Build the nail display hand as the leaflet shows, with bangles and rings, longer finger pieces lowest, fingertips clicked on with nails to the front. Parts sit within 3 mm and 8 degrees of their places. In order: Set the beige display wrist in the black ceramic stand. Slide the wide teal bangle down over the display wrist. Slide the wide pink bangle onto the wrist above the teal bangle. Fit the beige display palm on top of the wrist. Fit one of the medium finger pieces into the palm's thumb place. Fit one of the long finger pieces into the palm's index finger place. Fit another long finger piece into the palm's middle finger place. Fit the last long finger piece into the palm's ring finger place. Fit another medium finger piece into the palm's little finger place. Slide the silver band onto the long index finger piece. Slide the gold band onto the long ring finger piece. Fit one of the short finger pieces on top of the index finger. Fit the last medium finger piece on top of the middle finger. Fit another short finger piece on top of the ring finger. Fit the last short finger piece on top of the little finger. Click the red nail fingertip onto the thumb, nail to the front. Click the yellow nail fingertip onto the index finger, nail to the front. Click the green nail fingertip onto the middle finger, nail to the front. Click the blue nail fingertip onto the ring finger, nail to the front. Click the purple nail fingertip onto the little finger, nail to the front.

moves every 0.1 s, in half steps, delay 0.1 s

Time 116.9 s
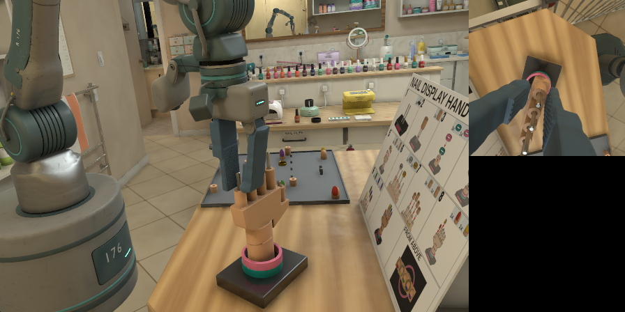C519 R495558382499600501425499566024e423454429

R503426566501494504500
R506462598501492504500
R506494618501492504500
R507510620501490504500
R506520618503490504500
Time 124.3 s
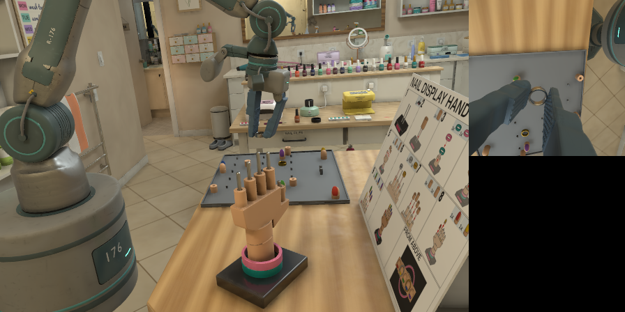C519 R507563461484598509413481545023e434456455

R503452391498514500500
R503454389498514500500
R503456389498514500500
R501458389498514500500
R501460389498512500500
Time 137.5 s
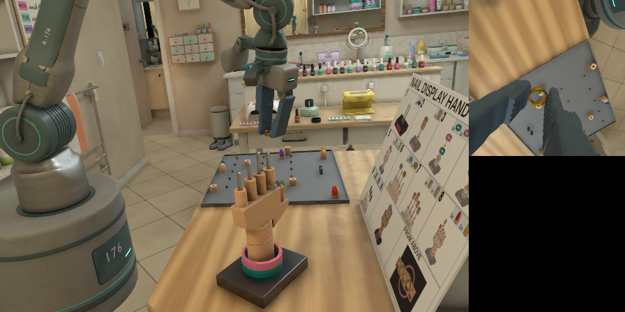C519 R512559449489598515439481577023e433456448

R479452396498488500500
R477456396498488500500
R477458394500490500500
R477460394498490502500
R479464392498492502500
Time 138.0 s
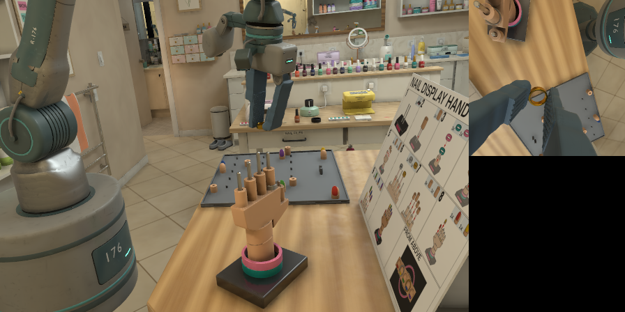C519 R507547423488598515432481571023e429454440

R479470394498492500500
R479482392498492500500
R477494396498492500500
R483514422498494502500
R489530451
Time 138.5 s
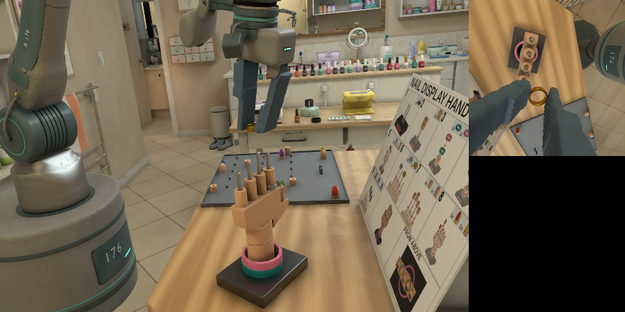C519 R502542396486598514427481566023e429456430

R495526480498498500500
hold
hold
R498496502
hold
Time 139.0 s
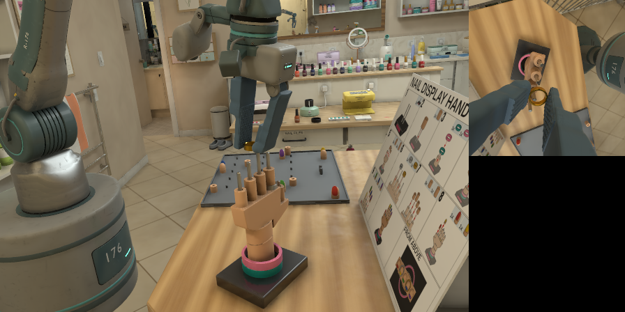C519 R500546389485598513426480565023e431458427

hold
R499498504
hold
hold
hold
R493512495
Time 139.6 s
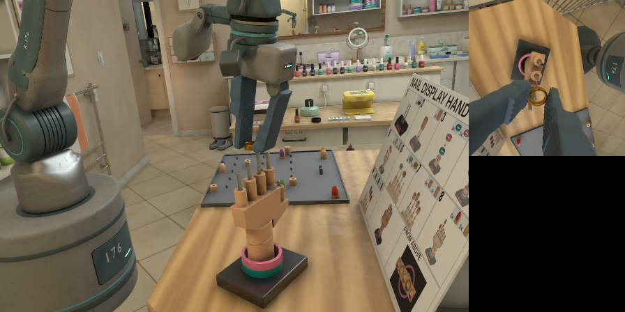C519 R501546389485598513426480565023e431458427

R488526490
R486540490
R491540493
R494536499
R498524502
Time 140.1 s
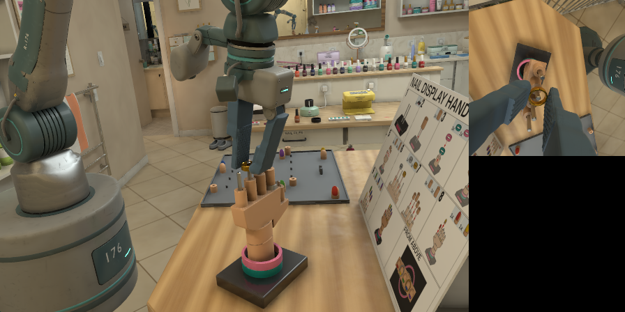C519 R499555387485598513426480565023e432459425

R498512502
R498502502
hold
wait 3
R498498502
R498502502
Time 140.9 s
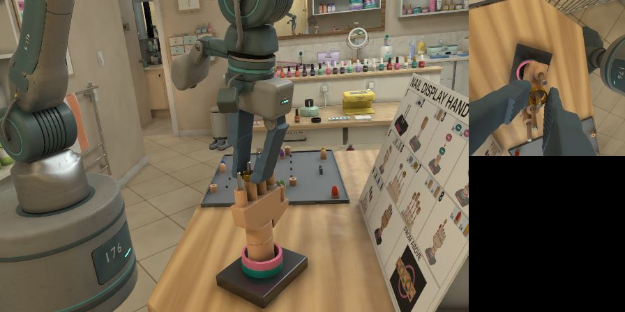C519 R499557387485598513426480565023e433460425

R498504502
R498506502
R498506502
R498504502
hold
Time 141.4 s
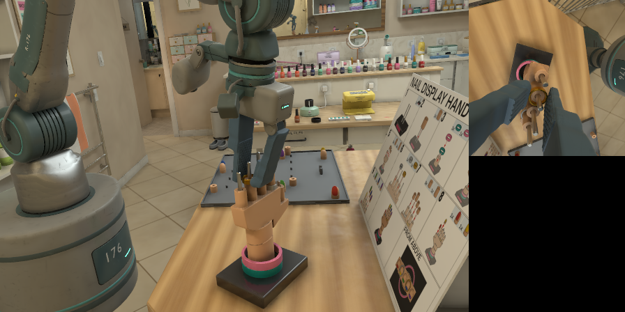C519 R499559387485598513426480565023e433460424

hold
R498484502
R500468502
R501450504
R501446508
R506450513
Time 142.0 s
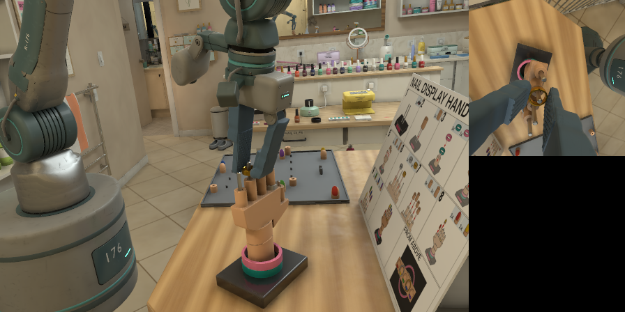C519 R499554387486598513426481565023e432459425

R508462517
R508478513
hold
hold
hold
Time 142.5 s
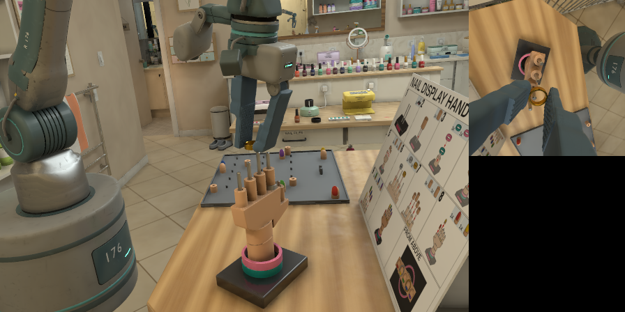C519 R501546389485598513426481565023e431458427

R491512493
R486526488
R486538488
R491540493
R494536499
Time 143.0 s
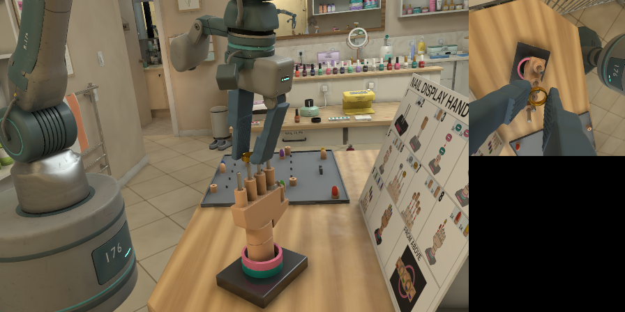C519 R499551387485598513426480565023e431459426

R498524500
R498512502
hold
hold
hold
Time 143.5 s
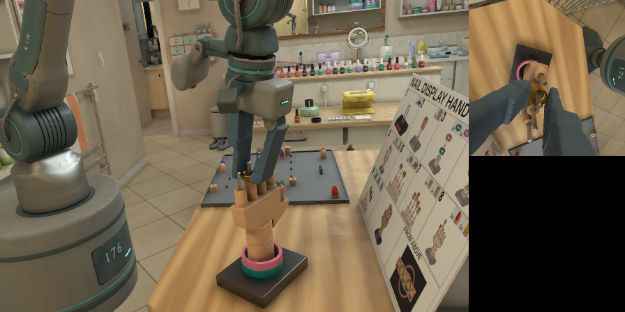C519 R499557387485598513426480565023e433460425

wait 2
R501498504
R501502504
R498504502
R498506502
R498508502
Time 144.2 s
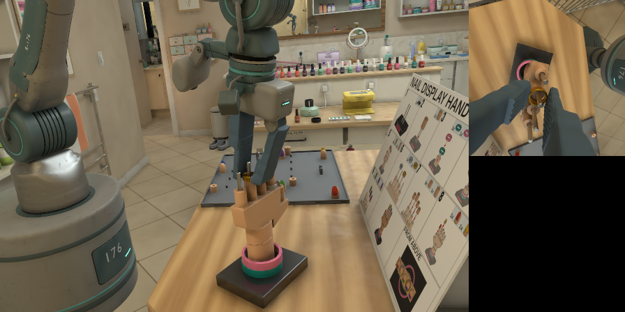C519 R499558387485598513426481565023e433460425

hold
hold
hold
R496486501
R498470500
R498450502
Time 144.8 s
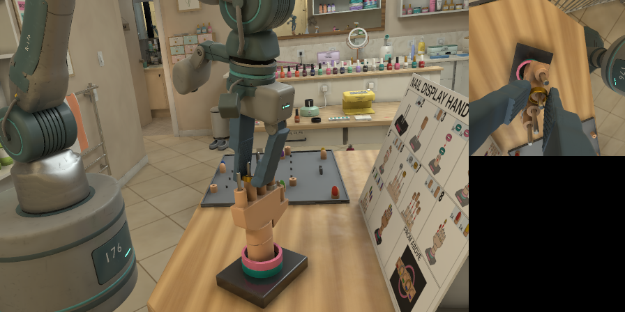C519 R499559387485598513426480565023e433460425

R501444508
R506450513
R510462515
R508478511
hold
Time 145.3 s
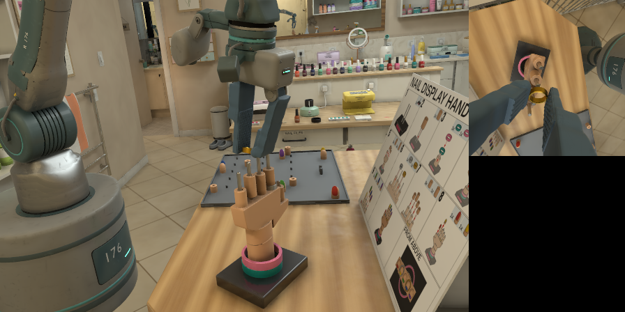C519 R500547389486598513426481565023e431458427

hold
hold
R491512495
R484528490
R484542490
